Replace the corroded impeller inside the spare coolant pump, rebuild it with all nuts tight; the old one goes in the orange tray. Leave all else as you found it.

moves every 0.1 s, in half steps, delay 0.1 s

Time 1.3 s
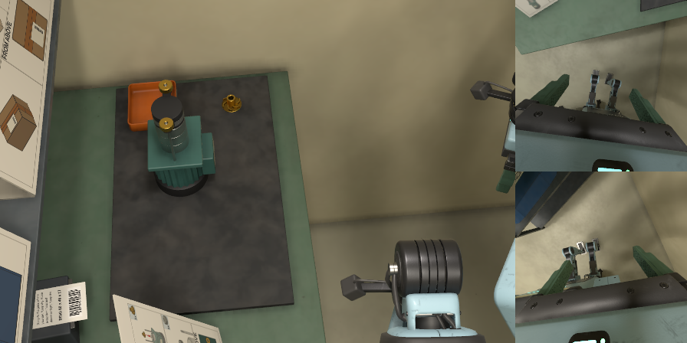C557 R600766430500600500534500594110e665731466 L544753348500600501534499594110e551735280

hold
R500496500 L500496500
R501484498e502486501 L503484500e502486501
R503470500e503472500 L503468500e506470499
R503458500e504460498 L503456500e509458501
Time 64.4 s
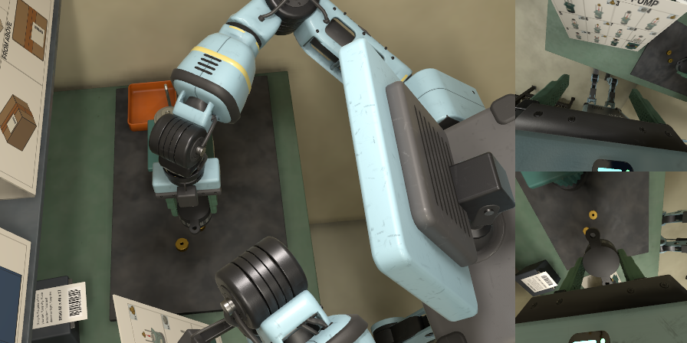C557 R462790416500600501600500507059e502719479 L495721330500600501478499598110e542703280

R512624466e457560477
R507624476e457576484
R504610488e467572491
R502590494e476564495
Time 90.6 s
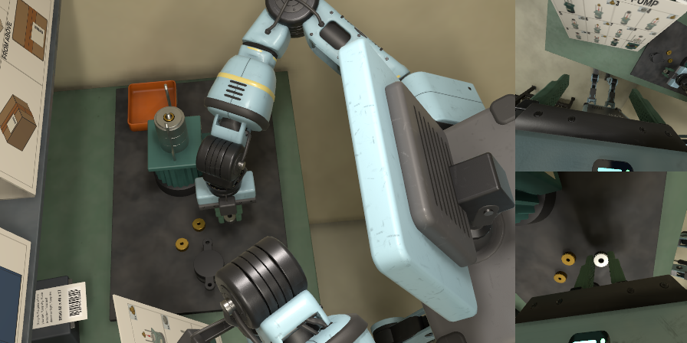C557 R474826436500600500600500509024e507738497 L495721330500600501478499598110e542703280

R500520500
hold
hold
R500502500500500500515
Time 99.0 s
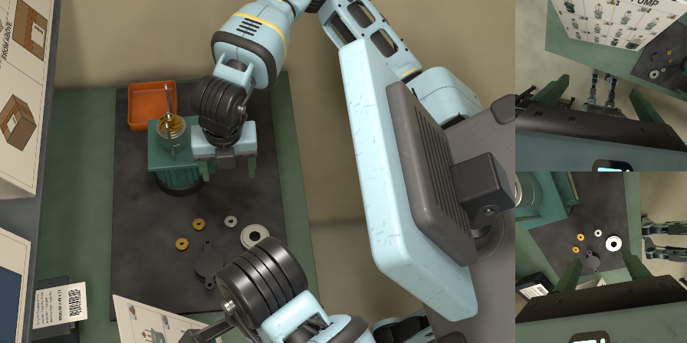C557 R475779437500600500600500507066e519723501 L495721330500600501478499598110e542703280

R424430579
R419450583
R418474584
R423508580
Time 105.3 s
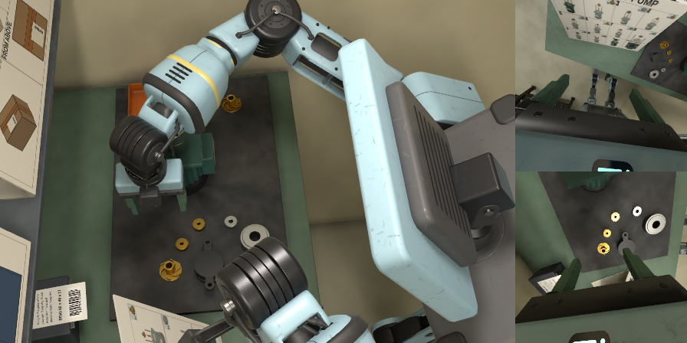C557 R445781426499600505600501507077e499724478 L495721330500600501478499598110e542703280

R502416590504500501500
R503426600504500501500
R503440610506500499500
R502458614506500499500e534508549
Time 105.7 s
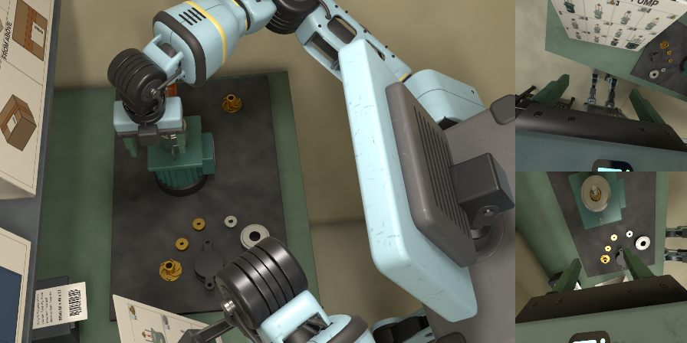C557 R446764447499600507600500507077e507721488 L495721330500600501478499598110e542703280

R502490607
R503522593504500501500
R503546561
R501552530503500500500
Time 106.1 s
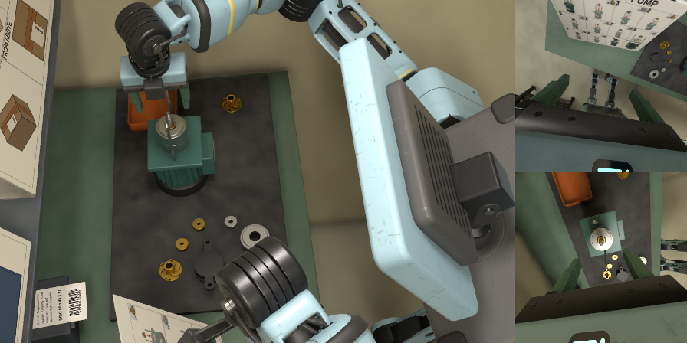C557 R447766466499600509600500507077e512724496 L495721330500600501478499598110e542703280

R500536510
hold
R501502498
hold
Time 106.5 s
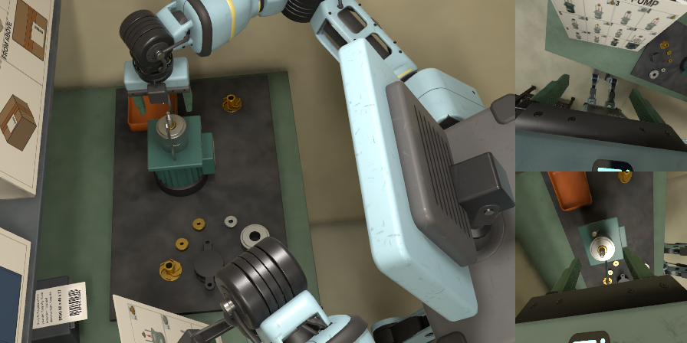C557 R447772468499599510600500507077e514728499 L495721330500600501478499598110e542703280

hold
hold
R502520501
R502544501
R502564501
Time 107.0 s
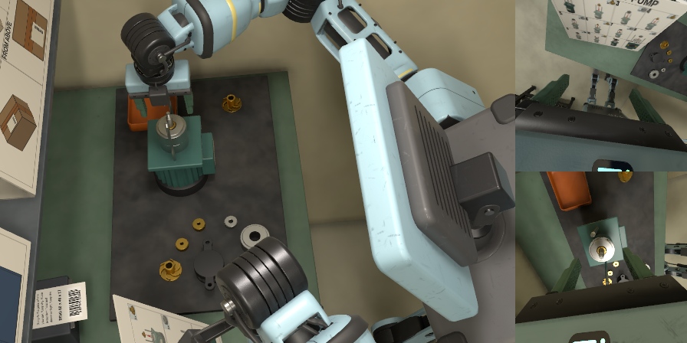C557 R447775468499599510600500507077e514728499 L495721330500600501478499598110e542703280

R500568500e497530510
R500560500
R500542500
R500520500
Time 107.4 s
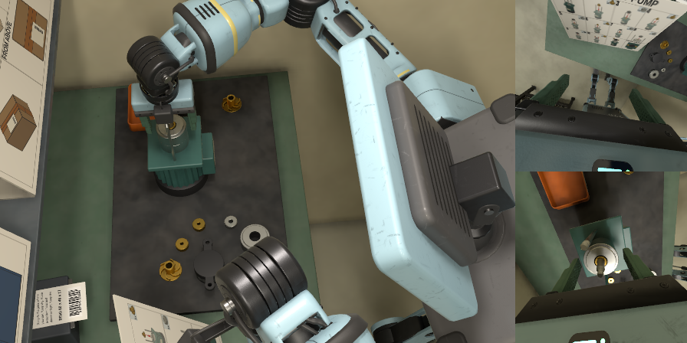C557 R447789468499599510600500507077e513734501 L495721330500600501478499598110e542703280

R500504500500500500473
R500500500
hold
hold
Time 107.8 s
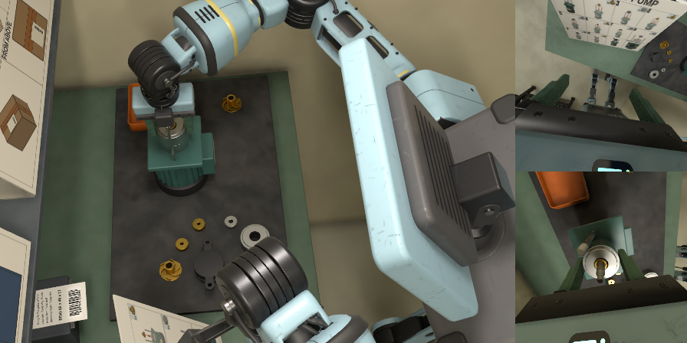C557 R447790468499599511600500507060e513734501 L495721330500600501478499598110e542703280

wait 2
R500486500
R500470500
R500442500
R501420498
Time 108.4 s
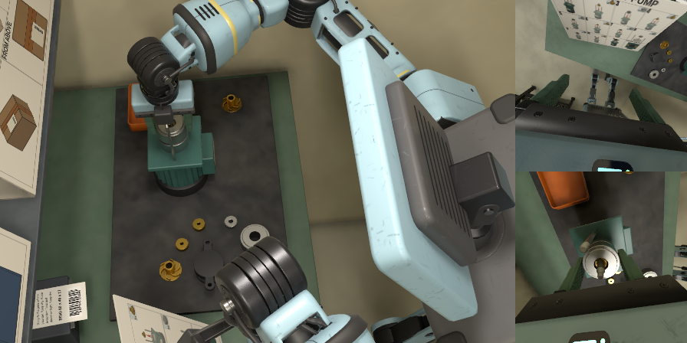C557 R447787468500599510600500507059e513733501 L495721330500600501478499598110e542703280

R503400495
R512396494e505466486
R533420482e511478498
R558458470e525480510
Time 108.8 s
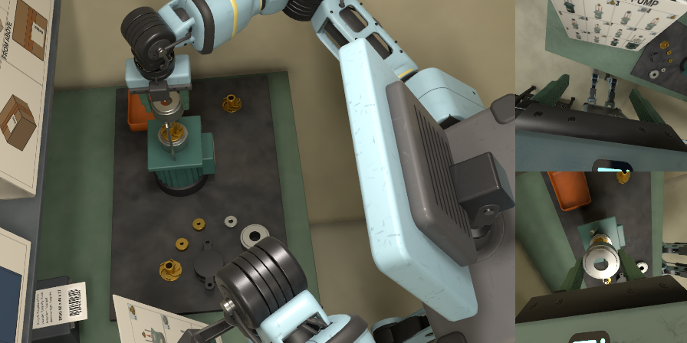C557 R449765467499599510600500507059e515725499 L495721330500600501478499598110e542703280

R578504460e534492524
R588542455
R587572456
R577588461
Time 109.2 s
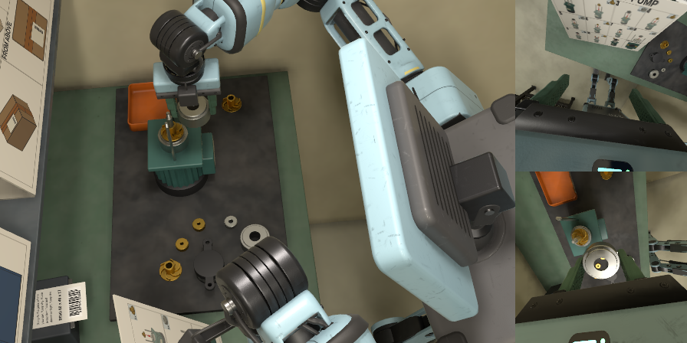C557 R463766459499599511600500507059e521725503 L495721330500600501478499598110e542703280

R566600466
R557606472
R548614478
R538616481e489538505
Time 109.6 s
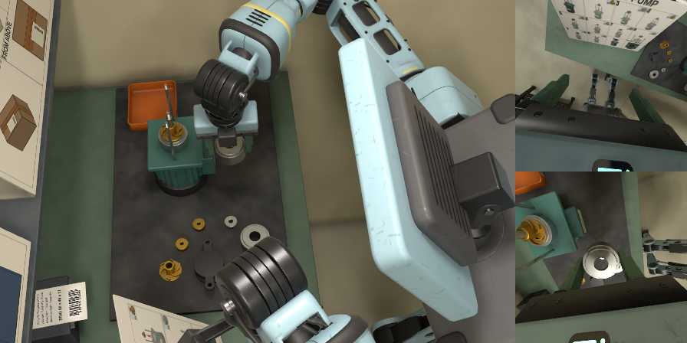C557 R478787451499599511600500507059e523732508 L495721330500600501478499598110e542703280

R528616485e482536497
R520616489e481532496
R512604494
R507586497
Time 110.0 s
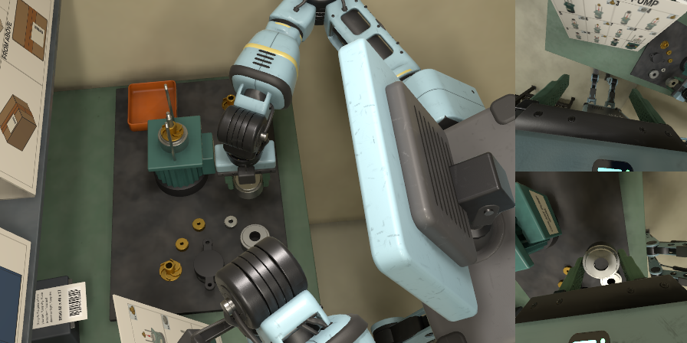C557 R484813448500599511600500507059e520740508 L495721330500600501478499598110e542703280

R503558500
R500536500
R500516500
hold
